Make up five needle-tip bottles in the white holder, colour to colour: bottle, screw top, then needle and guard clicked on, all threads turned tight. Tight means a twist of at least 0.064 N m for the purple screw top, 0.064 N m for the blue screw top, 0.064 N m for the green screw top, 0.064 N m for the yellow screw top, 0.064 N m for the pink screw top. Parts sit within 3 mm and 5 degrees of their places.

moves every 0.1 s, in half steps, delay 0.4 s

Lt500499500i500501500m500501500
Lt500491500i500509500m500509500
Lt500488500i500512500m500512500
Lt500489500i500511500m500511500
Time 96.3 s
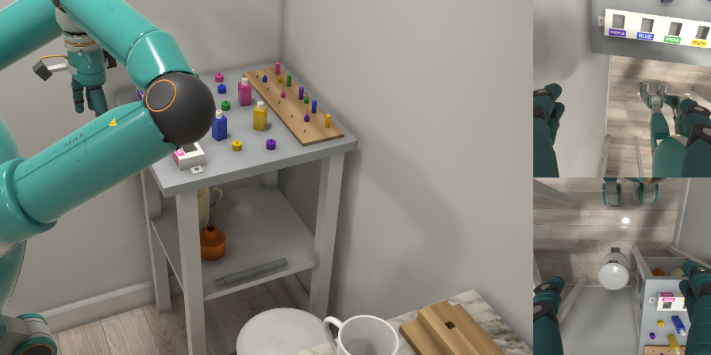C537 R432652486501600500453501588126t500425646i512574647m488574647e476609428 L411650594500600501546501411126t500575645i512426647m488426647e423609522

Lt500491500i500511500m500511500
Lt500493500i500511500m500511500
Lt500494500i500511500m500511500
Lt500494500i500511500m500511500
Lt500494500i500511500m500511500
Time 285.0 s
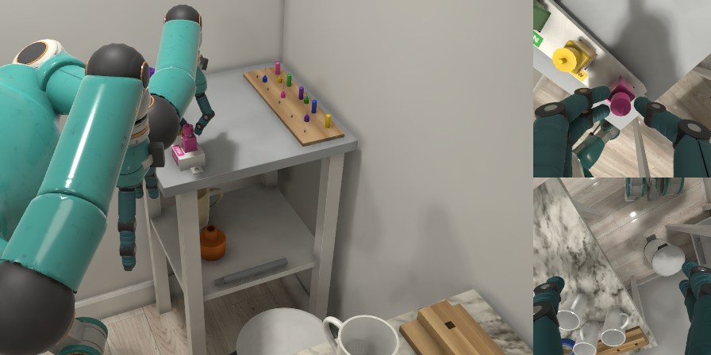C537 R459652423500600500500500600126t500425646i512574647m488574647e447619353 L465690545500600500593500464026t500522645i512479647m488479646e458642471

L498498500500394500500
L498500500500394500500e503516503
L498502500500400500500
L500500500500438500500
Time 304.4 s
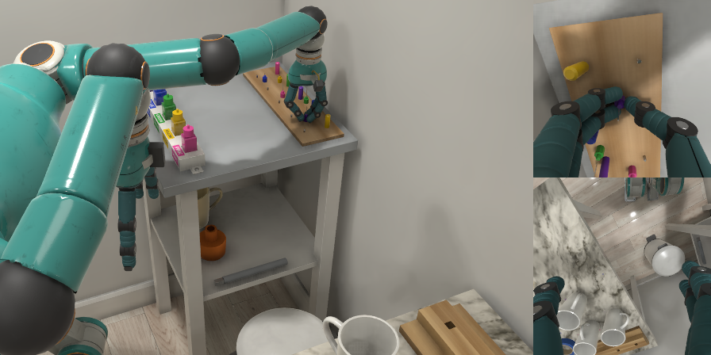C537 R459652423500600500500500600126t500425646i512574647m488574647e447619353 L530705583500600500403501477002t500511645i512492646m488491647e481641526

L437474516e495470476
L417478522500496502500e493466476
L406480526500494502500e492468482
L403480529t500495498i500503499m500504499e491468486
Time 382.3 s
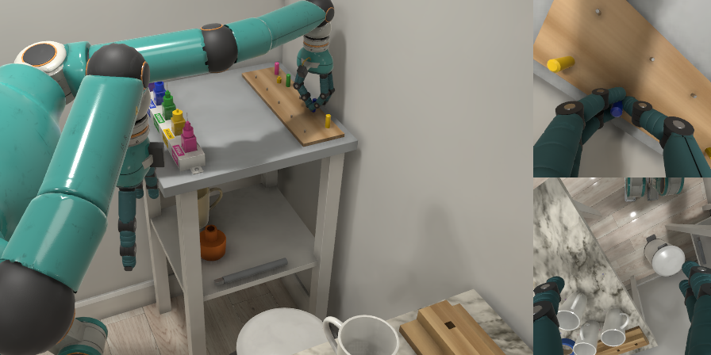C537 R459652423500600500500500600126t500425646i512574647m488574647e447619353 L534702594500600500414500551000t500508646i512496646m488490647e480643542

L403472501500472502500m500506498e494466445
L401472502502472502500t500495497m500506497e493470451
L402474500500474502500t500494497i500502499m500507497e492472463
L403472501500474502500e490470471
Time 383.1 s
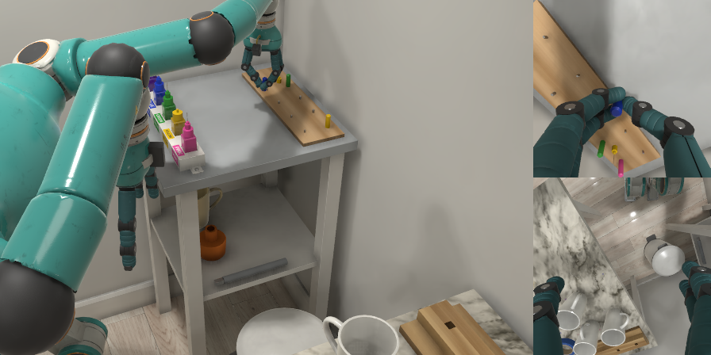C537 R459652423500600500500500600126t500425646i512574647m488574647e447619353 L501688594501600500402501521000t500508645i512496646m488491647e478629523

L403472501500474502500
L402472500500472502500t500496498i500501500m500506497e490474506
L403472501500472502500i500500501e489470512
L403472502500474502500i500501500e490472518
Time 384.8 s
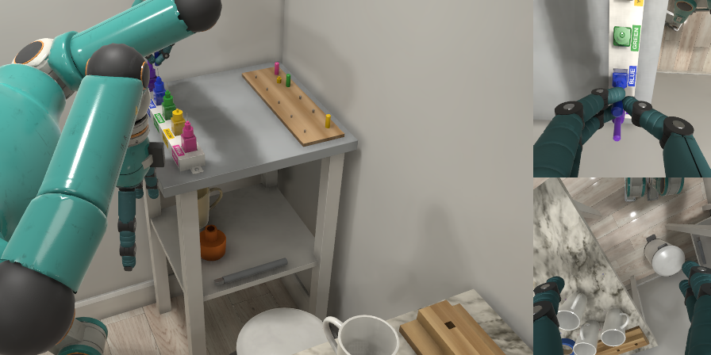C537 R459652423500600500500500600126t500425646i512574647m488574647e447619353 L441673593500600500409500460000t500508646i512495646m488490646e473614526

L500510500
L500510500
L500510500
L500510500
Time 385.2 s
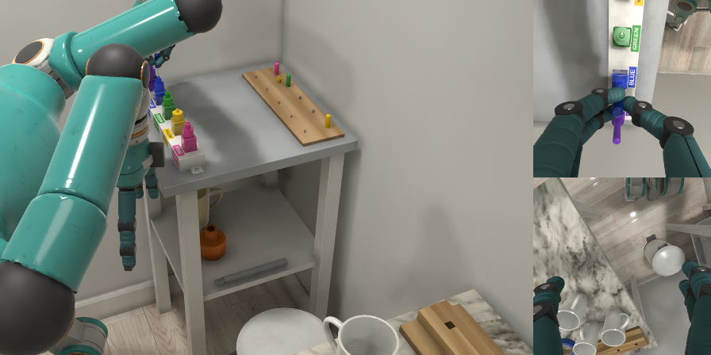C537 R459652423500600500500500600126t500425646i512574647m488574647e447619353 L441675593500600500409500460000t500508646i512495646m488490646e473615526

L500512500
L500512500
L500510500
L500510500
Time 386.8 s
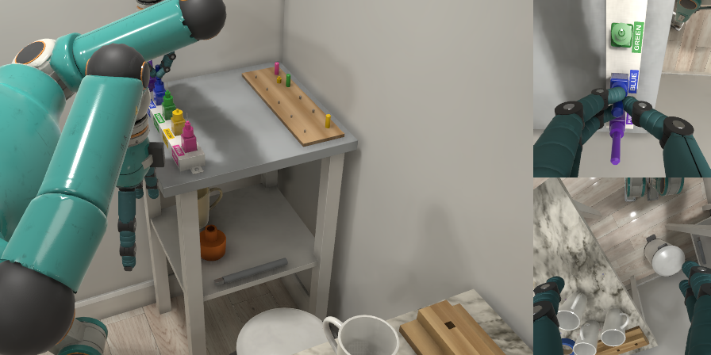C537 R459652423500600500500500600126t500425646i512574647m488574647e447619353 L441682593500600500409500460000t500508646i512495646m488491646e475619527

hold
hold
hold
Lt500496498m500505498
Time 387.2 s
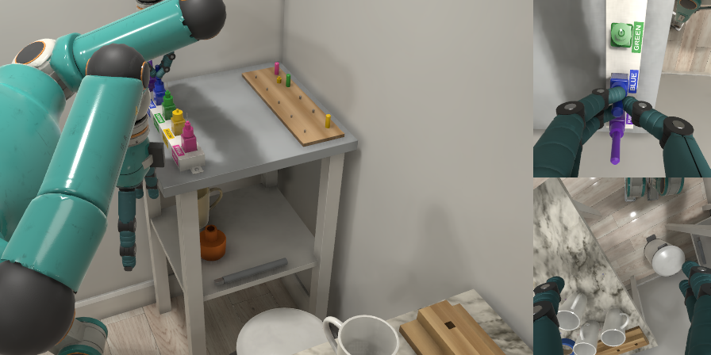C537 R459652423500600500500500600126t500425646i512574647m488574647e447619353 L441682593500600500409500460000t500508646i512495647m488491646e475619527

Lt500499500m500502500
Lt500501500i500499500m500499500
Lt500502500i500497500m500498500
Lt500503500i500496500m500497500
Lt500504500i500494500m500496500
Lt500506500i500488500m500492500
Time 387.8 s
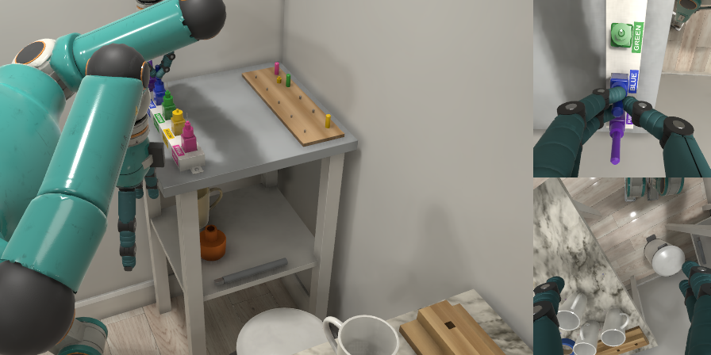C537 R459652423500600500500500600126t500425646i512574647m488574647e447619353 L441682593500600500409500460000t500508646i512496647m488490647e475619527

Li500488500m500492500
Li500489500m500493500
Li500492500m500495500
L502500500i500498500m500499500
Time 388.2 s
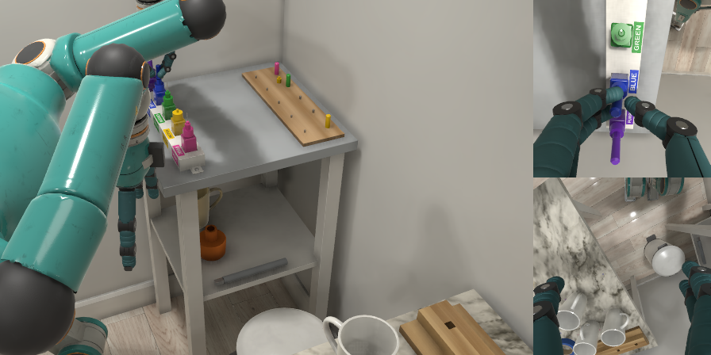C537 R459652423500600500500500600126t500425646i512574647m488574647e447619353 L441682593500600500408500460005t500512646i512492647m488487647e475619527

Li500503500m500504500
Lm500506500
Li500504500
L500498500
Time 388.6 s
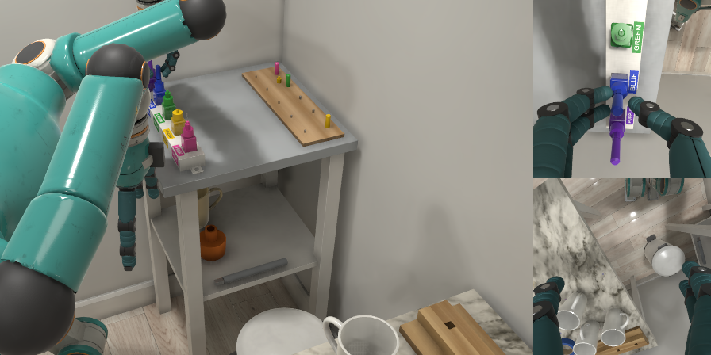C537 R459652423500600500500500600126t500425646i512574647m488574647e447619353 L441682593500600500409500460019t500516646i512480646m488479647e475619527

L500490500
L500480500
L500474500
L502472500
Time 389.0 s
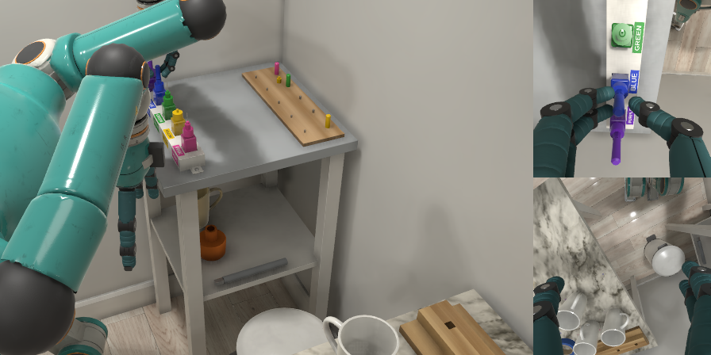C537 R459652423500600500500500600126t500425646i512574647m488574647e447619353 L441682593500600500409500460015t500516646i512484646m488484647e475619527

L507474504
L513480505
L519490508
L521498509
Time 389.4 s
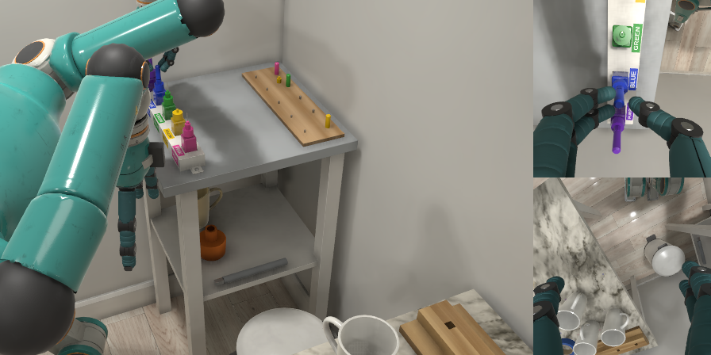C537 R459652423500600500500500600126t500425646i512574647m488574647e447619353 L441678593500600500409500460014t500516646i512485646m488485647e474617526

L513506505
L505508503
L500510500
L498510500
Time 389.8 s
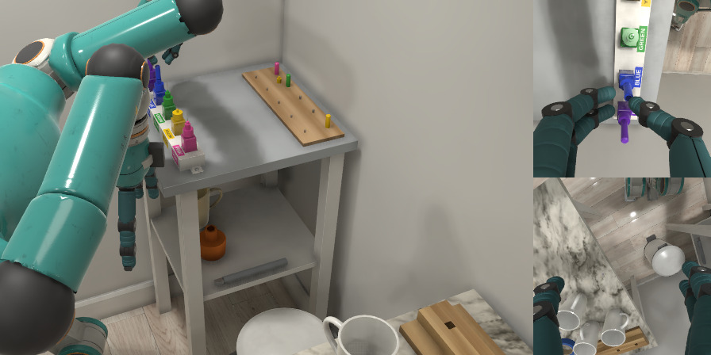C537 R459652423500600500500500600126t500425646i512574647m488574647e447619353 L444674595499600500408500460014t500516646i512485646m488485647e474616526

L498512500
L498512500
L498514500t500503501
L500516500
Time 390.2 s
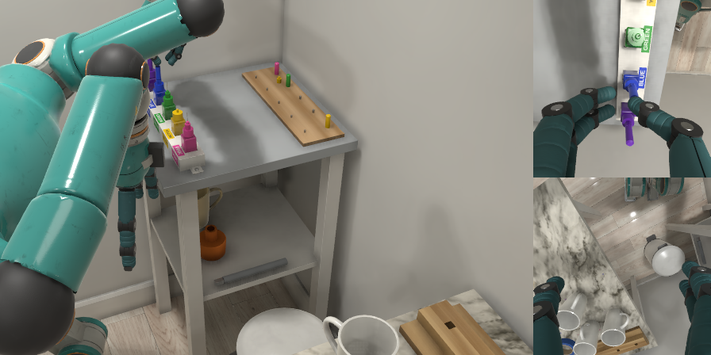C537 R459652423500600500500500600126t500425646i512574647m488574647e447619353 L445675595499600500409500460013t500515645i512485646m488485647e474617526

L500516500498500498500t500505502
Lt500506503
hold
Lt500507504
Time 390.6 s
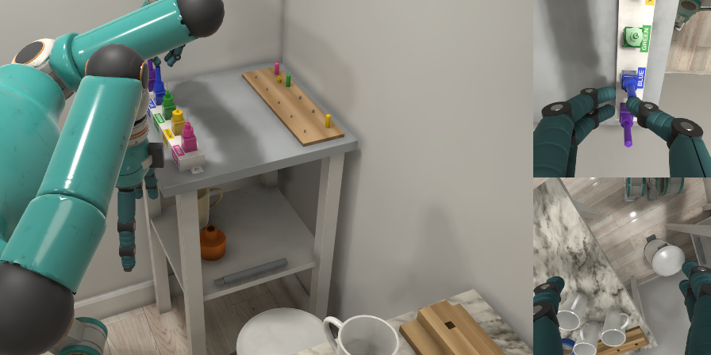C537 R459652422500600500500500600126t500425646i512574647m488574647e447619353 L445676595499600501408499460011t500513644i512485646m488485647e474617526

L502512500t500508504
L502504500
L500492500t500508504
L500482500t500507503
L500476500t500502501
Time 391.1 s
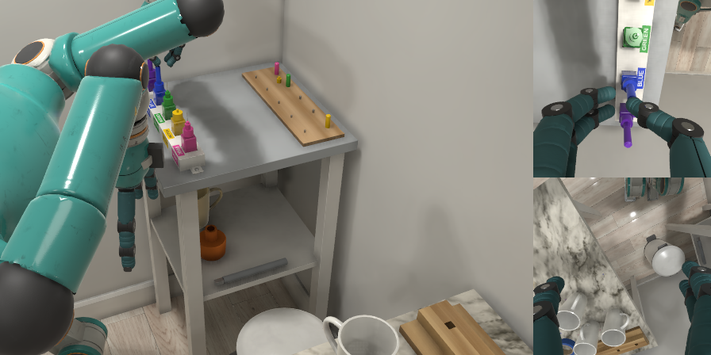C537 R459652422500600500500500600126t500425646i512574647m488574647e447619353 L444676595500600500408500460011t500513643i512485646m488485647e474617526

L498484500t500497498
L498494500t500495498
L500500500
hold
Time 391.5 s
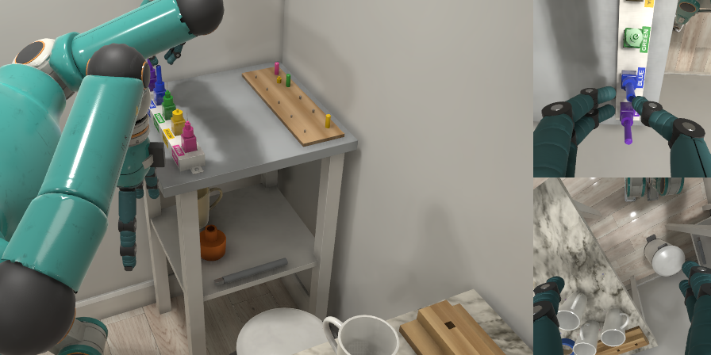C537 R460652423500600500500500600126t500425646i512574647m488574647e447619353 L445674595500600500408500460019t500521648i512485646m488485647e474616526

hold
R500502500e506508501 L500498500
R500510500e521530505 Le498502500
R502520500e533552508 Le498508500
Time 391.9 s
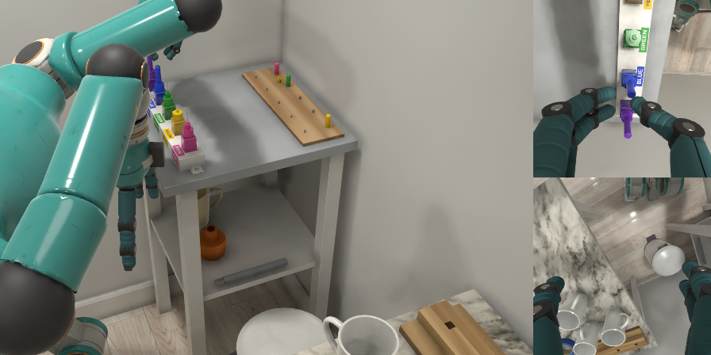C537 R459652423500600500500500600126t500425646i512574647m488574647e447619353 L445671595500600500408500460015t500517646i512485646m488485647e473615526

R502528498500500502500e535562510 Le500514500
R500532500e534562512 Le500518502
R500532500e530560513 Le500520502
R500532500e526556512 Le498520502
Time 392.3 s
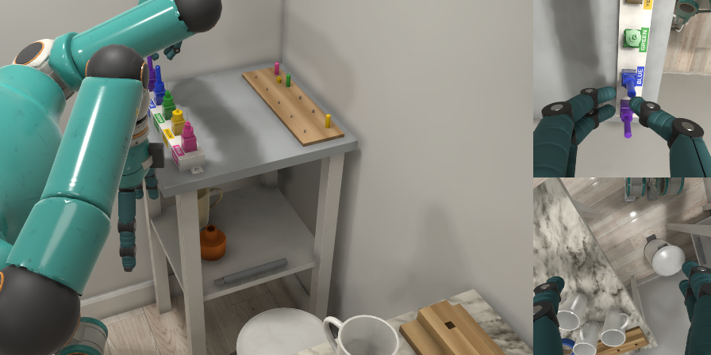C537 R459653423500600500500500600126t500425646i512574647m488574647e449622353 L445671595500600500408500460015t500517646i512485646m488485647e473615526

R498526500e519542508 L500500500e498518502
R498520502e509526504 Le500514502
R500512500e504514501 L500502500
R500504500500500498500e500504500 L500502502
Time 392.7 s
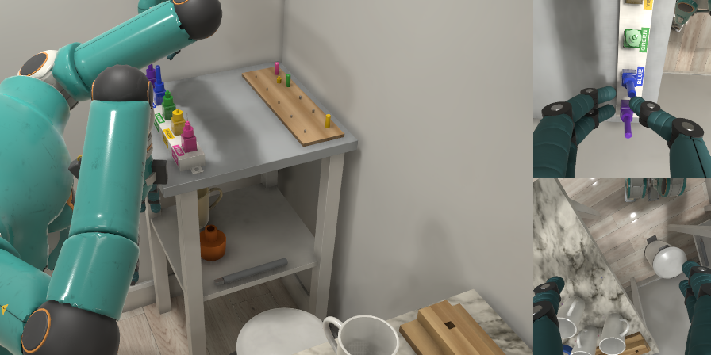C537 R460660423500600500500500600126t500425646i512574647m488574647e456635356 L445671595500600500408500460015t500517646i512485646m488485647e473619526

Re498498500
L500500500
hold
hold
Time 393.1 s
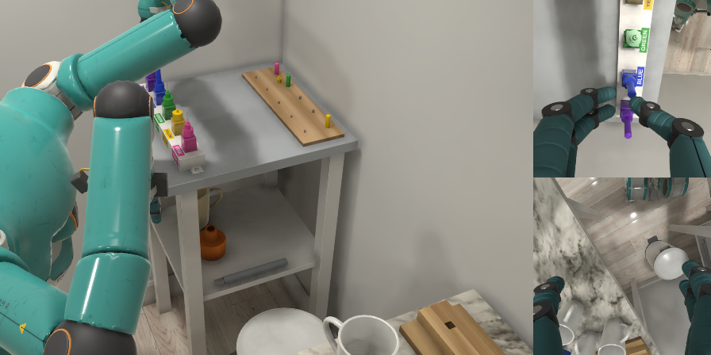C537 R460664423500600500500500600126t500425646i512574647m488574647e459642357 L445672595500600500409500460015t500517646i512485646m488485647e473622526

B503501500
B512504500
B522508500
B525510500
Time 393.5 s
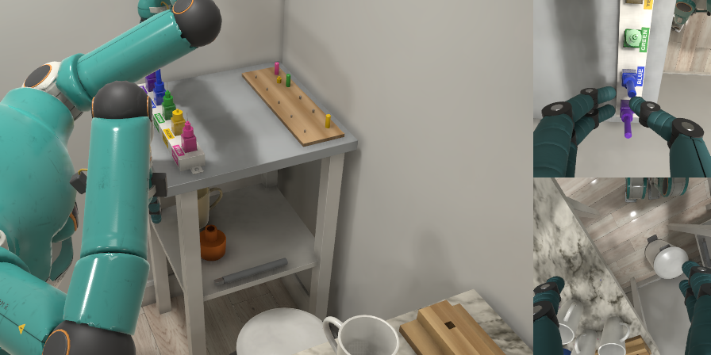C537 R459664423501600500500500600126t500425646i512574647m488574647e458642357 L445671595500600500409500460015t500517646i512485646m488485647e473622527

B518507500
hold
hold
hold
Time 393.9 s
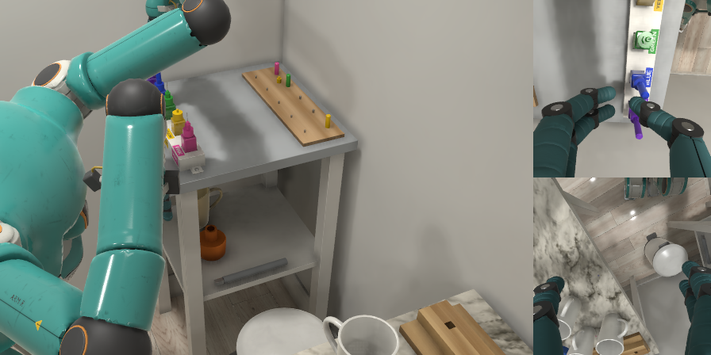C537 R466664425501600500500500600126t500425646i512574647m488574647e463642358 L451671597500600500409500460015t500517646i512485646m488485647e478622528

hold
hold
hold
hold
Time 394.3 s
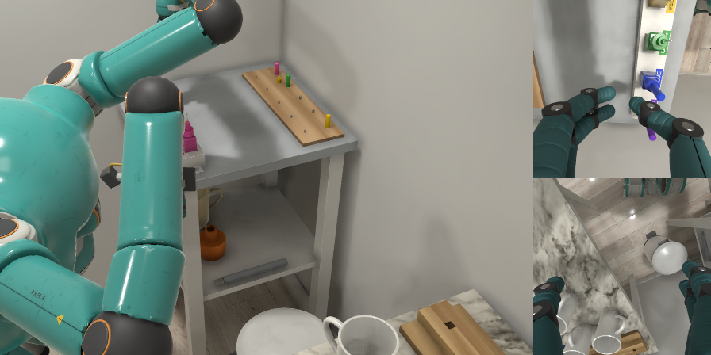C537 R468664426501600500500500600126t500425646i512574647m488574647e468642360 L454671598500600500409500460015t500517646i512485646m488485647e482622530

hold
hold
L511504507500496500500t500503500i500497500m500497500
L526508514500492500500
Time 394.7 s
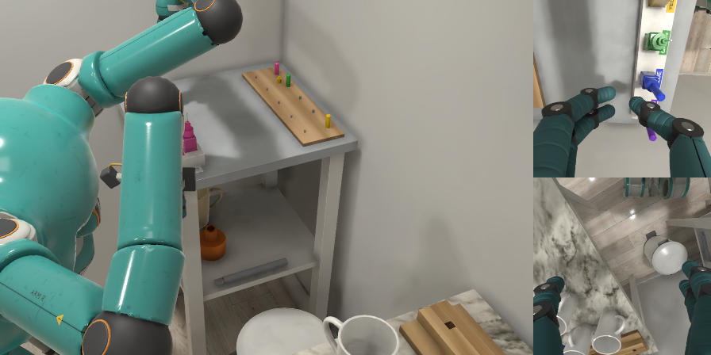C537 R469664426501600500500500600126t500425646i512574647m488574647e468642360 L454671598500600500409500460015t500517646i512485646m488485647e482622530

L548516525500488500500
L568524534500484500500
L581528541500484500500
L586530544500484500500
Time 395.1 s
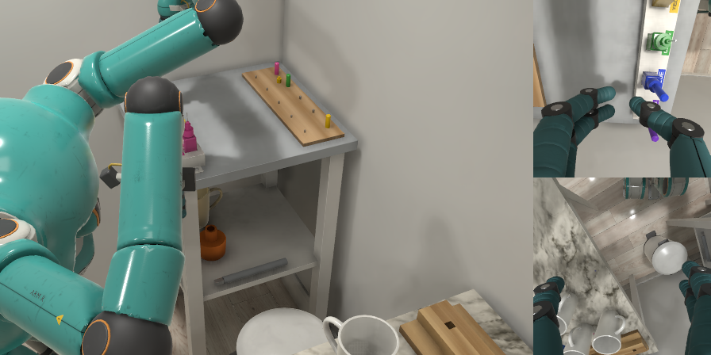C537 R469664426501600500500500600126t500425646i512574647m488574647e468642360 L456672599500600500409500458017t500518646i512484646m488484647e482623530

L586530544500484498500
L586530546500484498500
L586530546500484498500e503524540
L586530544500484498500e500522543
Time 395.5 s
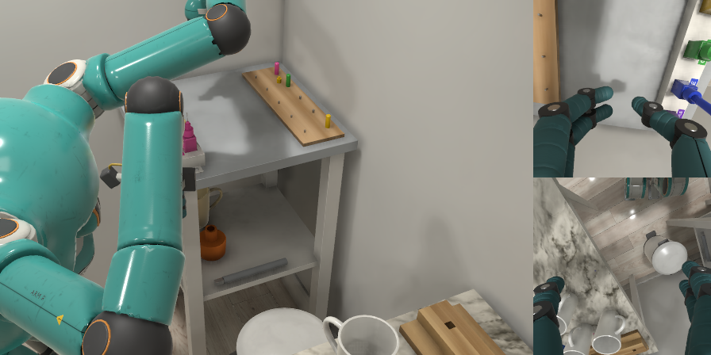C537 R469665426501600500500500600126t500425646i512574647m488574647e468642360 L471677607499600500415499448020t500519646i512482646m488482647e486630534

L586528544500484498500e497522549
L586528546500484498500
L582528543500484498500
L573528539500486498500
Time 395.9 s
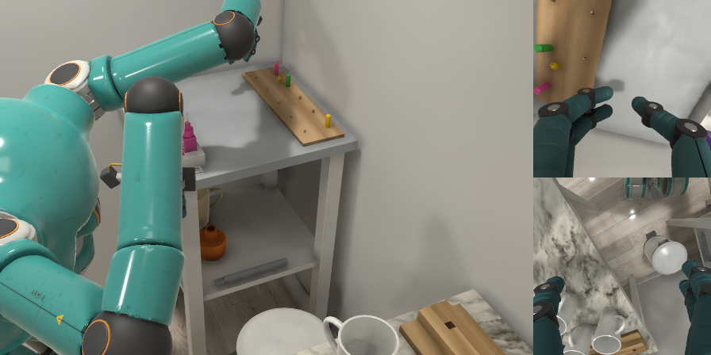C537 R469664426501600500500500600126t500425646i512574647m488574647e468642360 L490684617499600500422499438020t500519646i512482646m488482647e488637543

L549526528502488498500
L526522514502490498500
L511512505
L503504503500498498500
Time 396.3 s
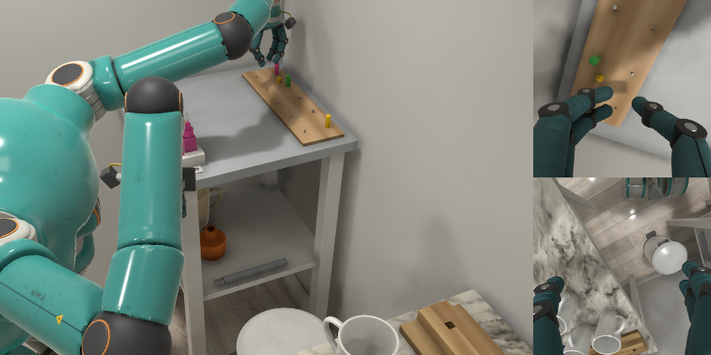C537 R469665426501600500500500600126t500425646i512574647m488574647e468642360 L509691627499600499430499429020t500519646i512482646m488482647e486643556

hold
hold
L500506500
L502516500
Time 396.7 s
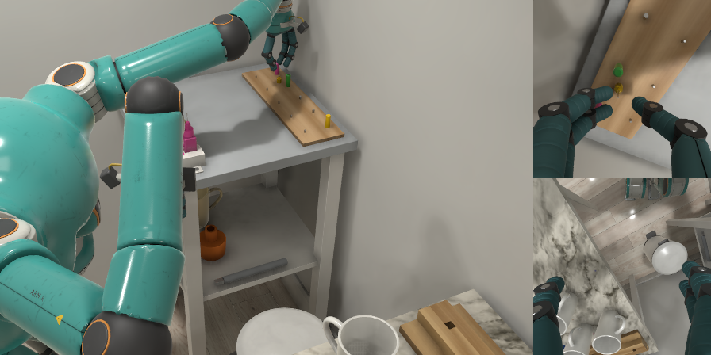C537 R469665426501600500500500600126t500425646i512574647m488574647e468642360 L514695630500600500434500425020t500519646i512482646m488482647e485647562

L502530500
L500538500
L500536500
L500530500
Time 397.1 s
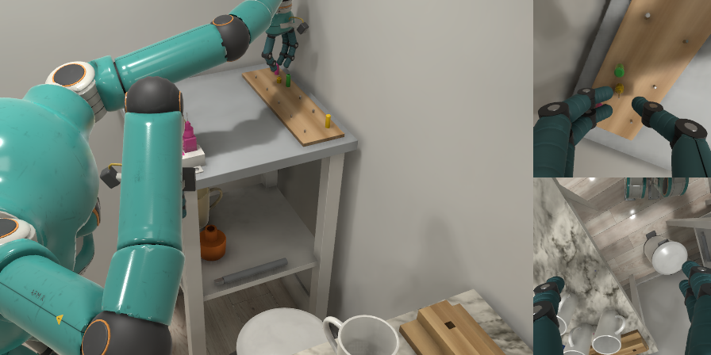C537 R469665426501600500500500600126t500425646i512574647m488574647e468642360 L514696630500600500434500425020t500519646i512482646m488482647e485647562

L500520500e502504498
L500512500
hold
hold
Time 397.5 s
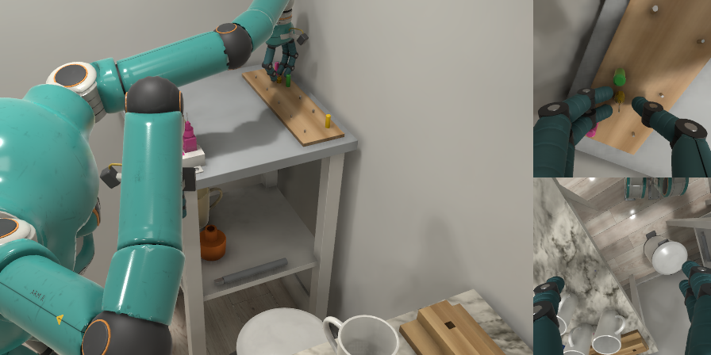C537 R469665426501600500500500600126t500425646i512574647m488574647e468642360 L514703630500600500434500425020t500519646i512482646m488482647e486651561

hold
Lt500494500i500505500m500505500
L500500498
Lm500505500
L500500500t500494500i500505500m500505500
Lt500494500i500505500m500505500
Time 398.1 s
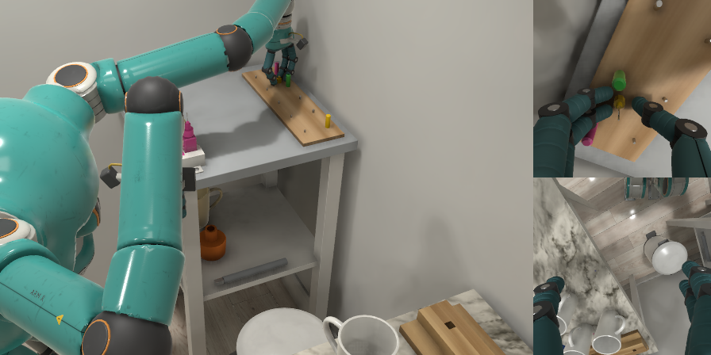C537 R469665426501600500500500600126t500425646i512574647m488574647e468642360 L514705630500600500434500425020t500519646i512482646m488482647e486652561

Lt500494500m500505500
Lt500499500i500505500m500506500
Lt500497499i500501500m500502499
Lt500494497i500503498m500504498
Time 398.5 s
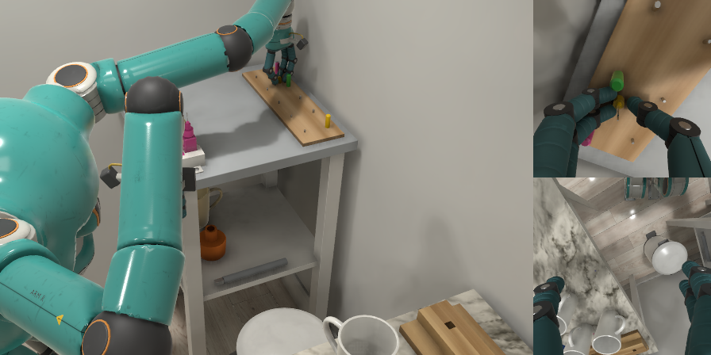C537 R469665426501600500500500600126t500425646i512574647m488574647e468642360 L514705630500600500434500425009t500513646i512487646m488487647e487652561

L500500500t500492496i500503498
Lt500492497i500505498m500505498
L500496500
L500486500t500494498m500506498
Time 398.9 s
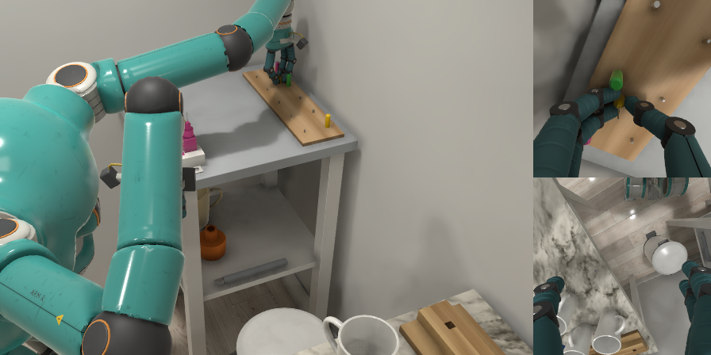C537 R469665426501600500500500600126t500425646i512574647m488574647e468642360 L514705630500600500434500425004t500511646i512490647m488490648e486652561

L498474498
L486458482500504500500
L471450467500506500500
L456452449500510500500
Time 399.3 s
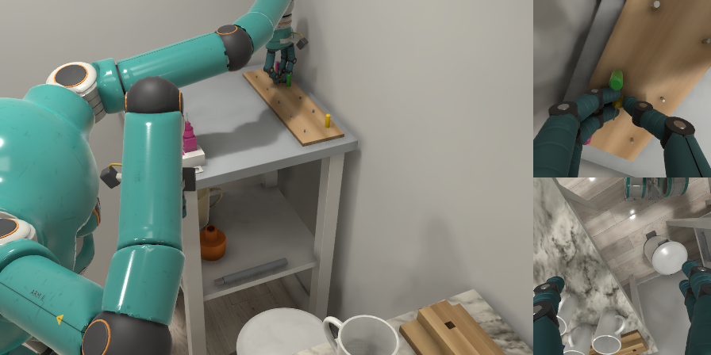C537 R469665426501600500500500600126t500425646i512574647m488574647e468642360 L514705630500600500434500425001t500509645i512490646m488490647e486652561

L445462436500512502500e512466419
L440472429500512502500
L437480426500512502500
L437482426500512502500
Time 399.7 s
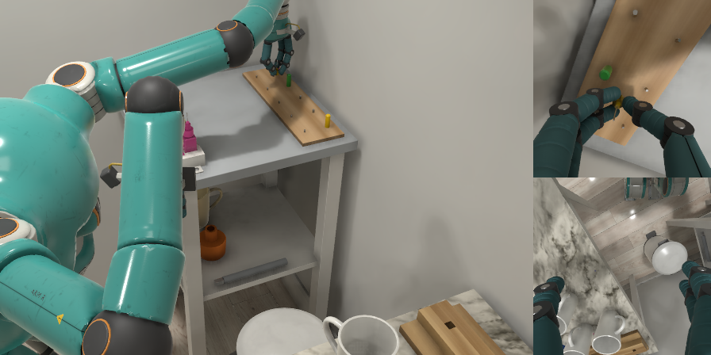C537 R469665426501600500500500600126t500425646i512574647m488574647e468642360 L511697626500600500432500426001t500509646i512490647m488490647e487647556

L437484426500512502500
L437482426500512502500
L437484426500512502500e488480427
L437484426500514502500
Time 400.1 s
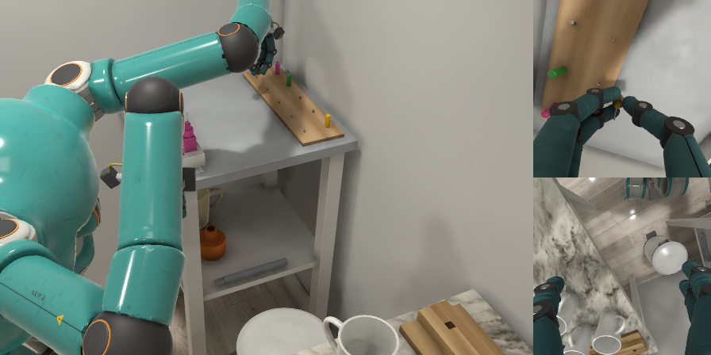C537 R469665426500600500500500600126t500425646i512574647m488574647e468642360 L496689609501600500425501434001t500509646i512490647m488490647e490641533

L436482428498514502500
L436482428499512504500
L437482426499512504500
L437482426500512502500
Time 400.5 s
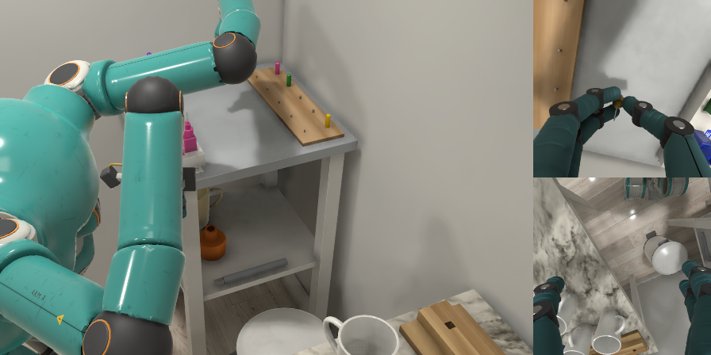C537 R469665426500600500500500600126t500425646i512574647m488574647e468642360 L484686595501600501420501440001t500509646i512490647m488490647e488638520

L438484428500512502500
L443492434500512502500
L450502441500512502500
L466512461500510502500
